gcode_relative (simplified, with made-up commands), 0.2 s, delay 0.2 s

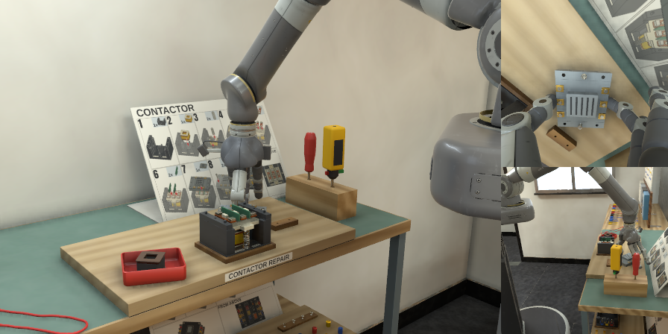R 621 -311 900, 1 0 -100, 31 -95 0, 86, tips 0 -60 176, 30 114 166, 0 49 178, -30 112 168. Base. Camera 102 807 1321, 39 -88 -25, -91 -41 1

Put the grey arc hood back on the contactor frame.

G91 G1 X-0.1 Y0.8 Z20.7 A0.0 B0.0 C0.0 S71.0
M100 (index) 0.0 -2.0 1.6
